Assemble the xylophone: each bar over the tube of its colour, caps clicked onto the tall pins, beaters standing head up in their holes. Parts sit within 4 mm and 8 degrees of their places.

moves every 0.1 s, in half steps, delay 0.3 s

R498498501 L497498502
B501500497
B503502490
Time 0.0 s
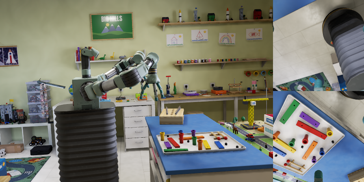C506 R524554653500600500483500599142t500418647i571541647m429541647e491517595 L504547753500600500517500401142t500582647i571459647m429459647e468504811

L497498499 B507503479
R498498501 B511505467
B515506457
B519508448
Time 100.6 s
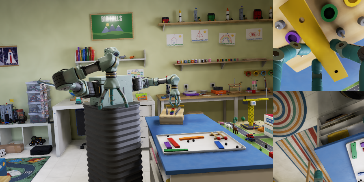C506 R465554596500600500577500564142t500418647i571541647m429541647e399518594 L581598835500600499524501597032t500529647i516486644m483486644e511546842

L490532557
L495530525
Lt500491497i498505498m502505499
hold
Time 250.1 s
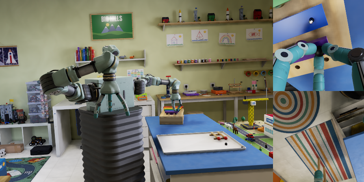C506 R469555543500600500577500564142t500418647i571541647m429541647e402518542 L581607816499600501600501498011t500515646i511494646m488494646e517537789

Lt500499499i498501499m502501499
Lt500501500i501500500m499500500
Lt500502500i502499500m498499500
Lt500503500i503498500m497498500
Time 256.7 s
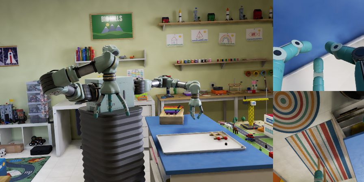C506 R469555543500600500577500564142t500418647i571541647m429541647e402517542 L609609730500600501600500499026t500521647i518489647m482489646e554541772

L541516368
L539516369
L539516369
L542516370e572506389
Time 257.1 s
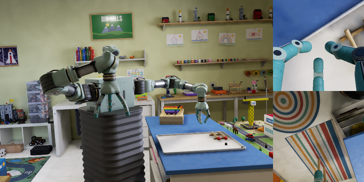C506 R469555543500600500577500564142t500418647i571541647m429541647e402517542 L617613708500600501600500499026t500521647i518489647m482489646e568541758

L542516370e566504380
L542516370
L542516370
L541516368
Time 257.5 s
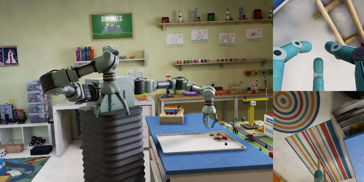C506 R469555543500600500577500564142t500418647i571541647m429541647e402517542 L624616686500600500600500499026t500521647i518489647m482489646e580542740

L541518371
L539520372
L534526393499498498500
L524530421
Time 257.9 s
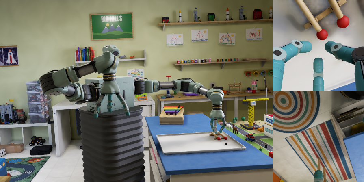C506 R469555543500600500577500564142t500418647i571541647m429541647e402517542 L631619664500600501600500499026t500521647i518489647m482489646e588544718

L512528458
L504516481
hold
hold
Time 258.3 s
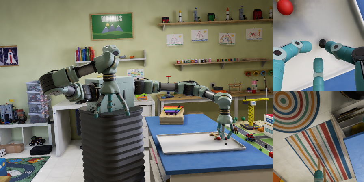C506 R469555543500600500577500564142t500418647i571541647m429541647e401517542 L636624649500600500600500500026t500521647i518489647m482489646e590548700

L497498502
hold
L497500502
L498512501
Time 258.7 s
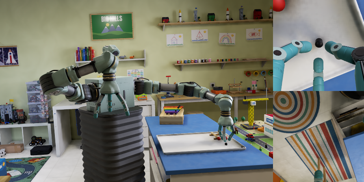C506 R469555543500600500577500564142t500418647i571541647m429541647e401517542 L636625648500600500600500500026t500521647i518489647m482489646e590549699

L497526499
L497534499
L497532499
L498520501
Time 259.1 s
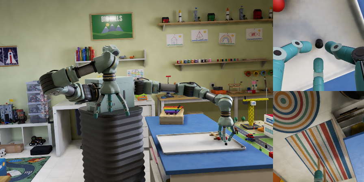C506 R469555543500600500577500564142t500418647i571541647m429541647e401517542 L636628648500600500600500500026t500521647i518489647m482489646e590550699

hold
hold
Lt500495500i497502500m503502500
Li496503500m504502500
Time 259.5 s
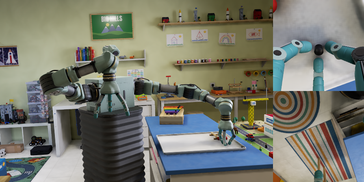C506 R469555543500600500577500564142t500418647i571541647m429541647e401517542 L637632648500600500600500500026t500521647i518489647m482489646e589553697

Lt500495500m504502500
Lt500495500i496503500m504502500
Lt500495500i496502500m504502500
Lt500495500i495502500m504503500
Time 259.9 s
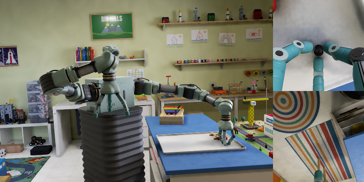C506 R469555543500600500577500564142t500418647i571541647m429541647e401517542 L637632648500600500600500500018t500516647i515492647m485491646e589553697

Lt500500499i500500499m504503500
Lt500497498i496502498m502502498
Lt500493497i492505496m506503496
Lt500492497i491505496m506503496
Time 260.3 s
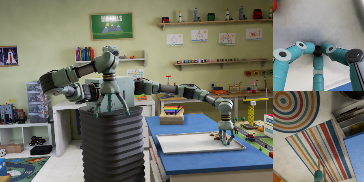C506 R469555543500600500577500564142t500418647i571541647m429541647e401517542 L637632648500600500600500500013t500513648i513492647m488493647e589553697

Lt500494498i493504497m505502498
Li493505496m505503497
hold
Lm506503497
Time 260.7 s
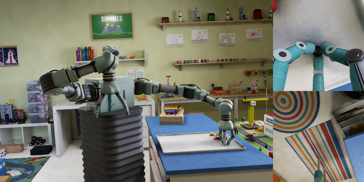C506 R469555543500600500577500564142t500418647i571541647m429541647e401517542 L637632648500600500600500500011t500512647i513492647m488493646e589553697

hold
Lt500494497
hold
L497486502i493506496
L496466505
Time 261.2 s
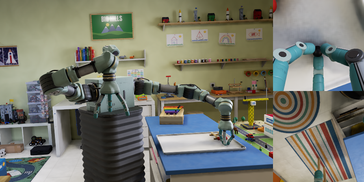C506 R469555543500600500577500564142t500418647i571541647m429541647e401517542 L636632648500600500600500500011t500512647i513492647m488493646e589553697

L489450527m507504497
L479446565i492506496
L467452602500502500500
L460462623t500493497
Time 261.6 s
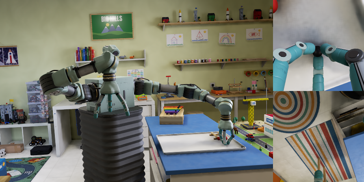C506 R469555543500600500577500564142t500418647i571541647m429541647e401517542 L636630648500600500600500500011t500512647i513492647m488493646e589550699

L459468632
L457474633
L459476632501502502500i491506495
L459476632
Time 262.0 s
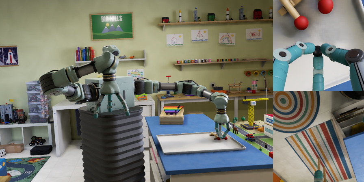C506 R469555543500600500577500564142t500418647i571541647m429541647e401517542 L631622667501600500600499499011t500512647i513493647m489493646e587546721

L457476633500504500500
L458476635
L458476635500504500500
L457476633
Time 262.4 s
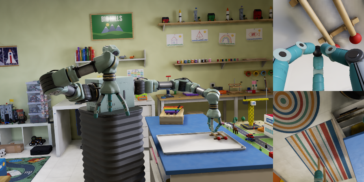C506 R469555543500600500577500564142t500418647i571541647m429541647e402517542 L626619686500600500600500498011t500512647i513493647m489493646e580543742

L457476633
Re504500499 L457476633501502502500e422496584
L457476633e420498578
L457476633500504500500e418500572
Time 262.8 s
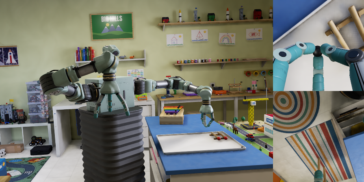C506 R469555543500600500577500564142t500418647i571541647m429541647e402517542 L619615709501600500600499496011t500512647i513493647m489493646e567541759

L457478633e418494565
L457476633500504500500e417490556
L457476633e424488549
L458476635
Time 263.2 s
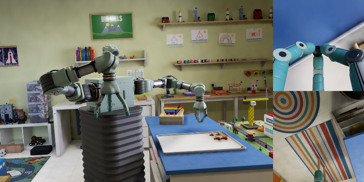C506 R469555543500600500577500564142t500418647i571541647m429541647e402517542 L613612731500600500600500495011t500512647i513493647m489493646e553541772

L460476633500502500500
L457476633
L459476632500504500500e436480527
L457474633e442482522
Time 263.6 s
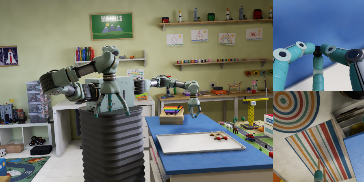C506 R469555543500600500577500564142t500418647i571541647m429541647e402517542 L606608754500600500600500493011t500512647i513493647m489493646e540538781

L458476635e449484518
L457476633503502501500e459484514
L457476633e463484510
L459476632502504499500
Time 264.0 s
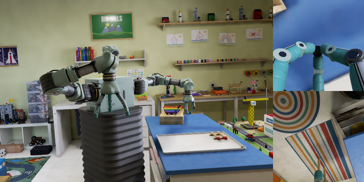C506 R469555543500600500577500564142t500418647i571541647m429541647e402518542 L599604779500600499600500492011t500512647i513493647m489493646e529535785

L458476635
L458478635
L457484633500502500500
L458492630
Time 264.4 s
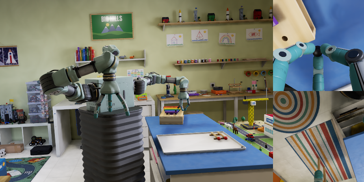C506 R469555543500600500577500564142t500418647i571541647m429541647e402517542 L593601798500600500600500490011t500512647i513493647m489493646e524532787

L465508608
L476526575
L486532541m508504496
hold
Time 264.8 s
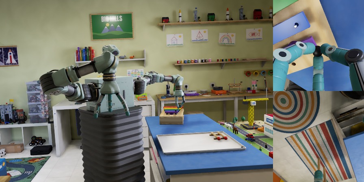C506 R469555543500600500577500564142t500418647i571541647m429541647e402517542 L587599820500600499599500489011t500512647i513493647m489493646e527532786

hold
hold
hold
L497502499502500499500e495512503
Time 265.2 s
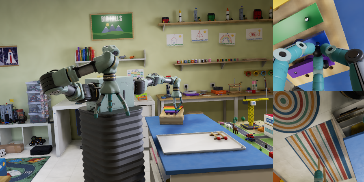C506 R469555543500600500577500564142t500418647i571541647m429541647e402517542 L585604827500600500599500489011t500512647i513493647m489493646e530536785

L498506501503500498500e491512504
L498510501503500498500
L498510501
L497512499
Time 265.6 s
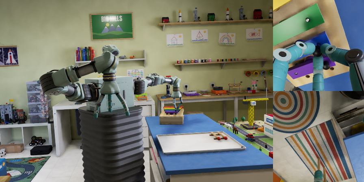C506 R469555543500600500577500564142t500418647i571541647m429541647e402517542 L585604827500600500599500489011t500512647i513493647m489493646e529537785

L497510499
hold
L498502501
hold
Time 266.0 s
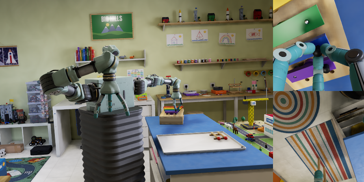C506 R469555543500600500577500564142t500418647i571541647m429541647e402518542 L585607827501600502599499489011t500512647i513493647m489493646e528538786

hold
Lt500495498i494505497m504502498
hold
hold
Lt500496498i495504497m504502498
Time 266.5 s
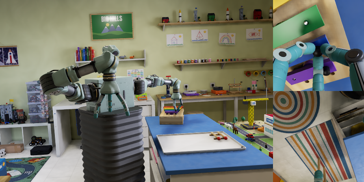C506 R469555543500600500577500564142t500418647i571541647m429541647e402517542 L585607828501600502599499489011t500512647i513493647m488493646e529539786

Lt500499499i498501499m501501499
Lt500501500i501500500m499500500
Lt500502500i502499500m498499500
Lt500503500i503498500m497498500
Lt500504500i504498500m496498500
Lt500507500i505497500m495497500
Li503498500
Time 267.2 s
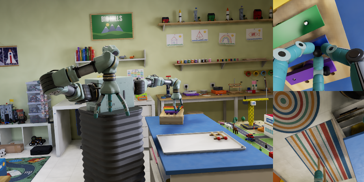C506 R469555543500600500577500564142t500418647i571541647m429541647e402517542 L585608828501600502599499489015t500514647i514492647m487492646e529539786

hold
hold
L496494501
L496484501
